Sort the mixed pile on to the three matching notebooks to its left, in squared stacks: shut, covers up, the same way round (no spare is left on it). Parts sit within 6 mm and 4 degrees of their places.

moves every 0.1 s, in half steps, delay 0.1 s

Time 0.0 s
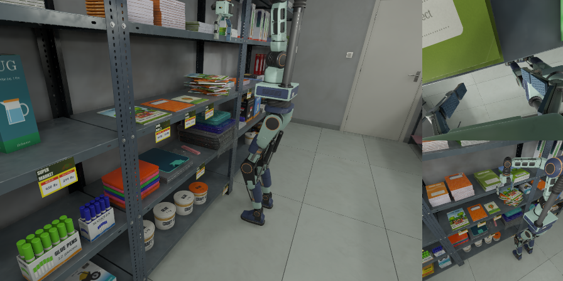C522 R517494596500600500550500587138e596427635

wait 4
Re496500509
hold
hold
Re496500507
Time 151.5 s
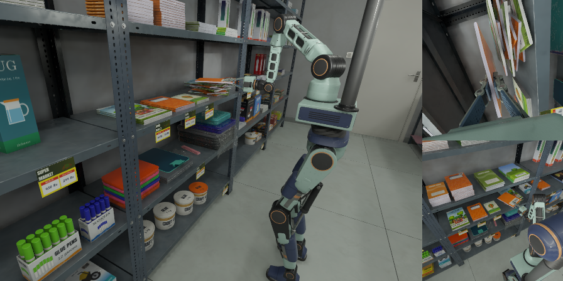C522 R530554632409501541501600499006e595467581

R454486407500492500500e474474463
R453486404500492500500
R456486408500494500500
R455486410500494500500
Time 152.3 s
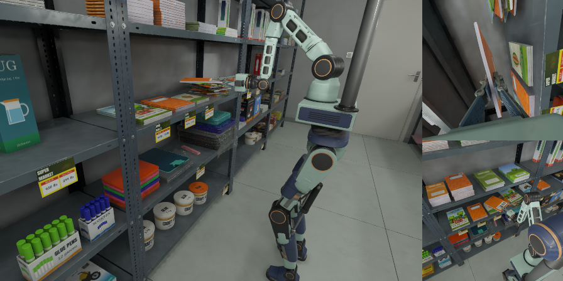C522 R508548588405503532502600499006e584458564

R454484407502494504500
R454486407502494504500
R454486407499492504500
R454484407499492504500
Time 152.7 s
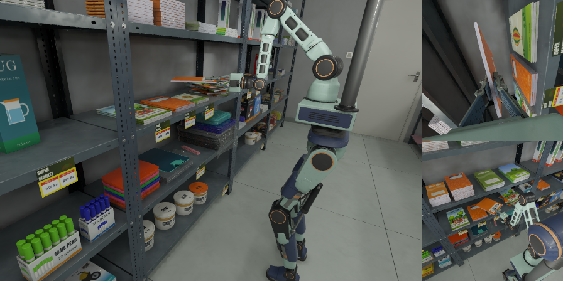C522 R500545570404501528501600499006e579457556

R456484408502494504500
R456484408502494504500
R458486415508494503500
R475492447543496493500e474498449
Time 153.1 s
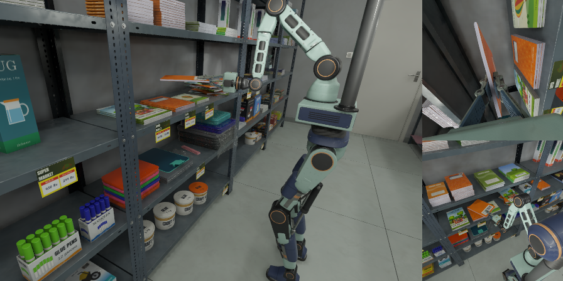C522 R489542549403498525500600507006e573457547

R491498482579498483500
R500498500595500477500
R502498504599504477500
R503500499599504477500
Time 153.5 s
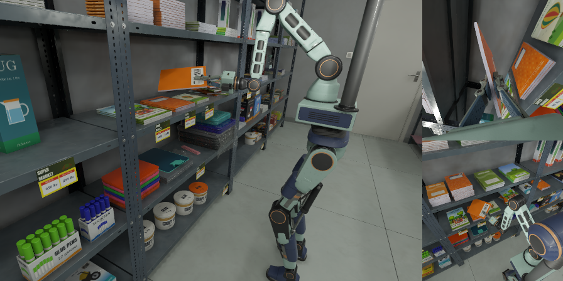C522 R489542549403498524514576564006e570455535

R501502498600504476500
R500500500599504477500
R500500500599502477500
R499500502598502476500
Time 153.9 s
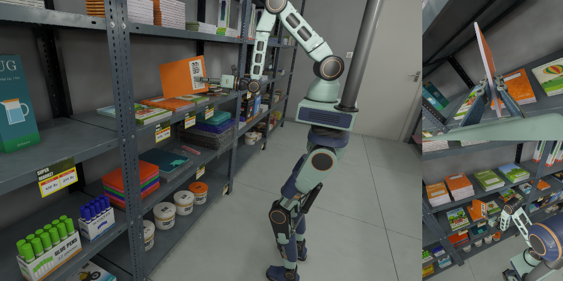C522 R489542549403498524524507597006e567456524

R500500500600502476500e489504437
R502500501600504476500
R500500500599504477500
R500500500597502478500
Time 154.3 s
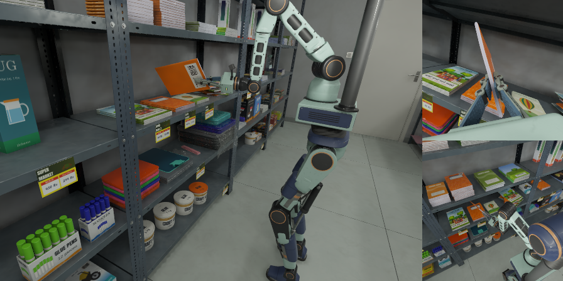C522 R489542549403499524519434573006e565457511

R502500501599502477500
R502500501600502476500
R500500500591502479500
R500498500558502488500
